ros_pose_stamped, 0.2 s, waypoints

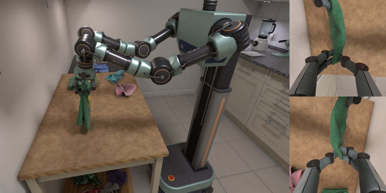R 677 -65 237, 12 23 -97, 97 16 16, 2, tips 0 -6 144, 12 11 147, -12 15 145. L 677 73 237, 13 -22 -97, -97 16 -17, 2, tips 0 6 145, 12 -12 147, -12 -15 145. Base. Camera 618 814 632, -26 -83 -50, -96 27 5
right_pose: {position: {x: 0.6773, y: -0.0649, z: 0.2371}, orientation: {x: -0.636, y: -0.761, z: -0.127, w: 0.027}}
right_gripper: {position: 0.0024}
right_thumb: {thumb_x: 0.0000, thumb_y: -0.0062, thumb_z: 0.1445}
right_index: {index_x: 0.0115, index_y: 0.0112, index_z: 0.1471}
right_middle: {middle_x: -0.0115, middle_y: 0.0154, middle_z: 0.1447}
left_pose: {position: {x: 0.6773, y: 0.0734, z: 0.2368}, orientation: {x: 0.635, y: -0.762, z: 0.129, w: 0.020}}
left_gripper: {position: 0.0023}
left_thumb: {thumb_x: 0.0000, thumb_y: 0.0057, thumb_z: 0.1447}
left_index: {index_x: 0.0115, index_y: -0.0124, index_z: 0.1475}
left_middle: {middle_x: -0.0115, middle_y: -0.0151, middle_z: 0.1452}
base: {forward: 0.0000, left: 0.0000, turn_left: 0.000}

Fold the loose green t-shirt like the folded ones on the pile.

right_pose: {position: {x: 0.6777, y: -0.0652, z: 0.2368}, orientation: {x: -0.636, y: -0.761, z: -0.126, w: 0.028}}
right_gripper: {position: 0.0002}
right_thumb: {thumb_x: 0.0000, thumb_y: 0.0178, thumb_z: 0.1295}
right_index: {index_x: 0.0115, index_y: -0.0131, index_z: 0.1356}
right_middle: {middle_x: -0.0115, middle_y: -0.0007, middle_z: 0.1381}
left_pose: {position: {x: 0.6776, y: 0.0737, z: 0.2365}, orientation: {x: 0.634, y: -0.762, z: 0.128, w: 0.020}}
left_gripper: {position: 0.0000}
left_thumb: {thumb_x: 0.0000, thumb_y: -0.0191, thumb_z: 0.1287}
left_index: {index_x: 0.0115, index_y: 0.0133, index_z: 0.1355}
left_middle: {middle_x: -0.0115, middle_y: 0.0019, middle_z: 0.1384}
base: {forward: 0.0001, left: 0.0001, turn_left: 0.000}
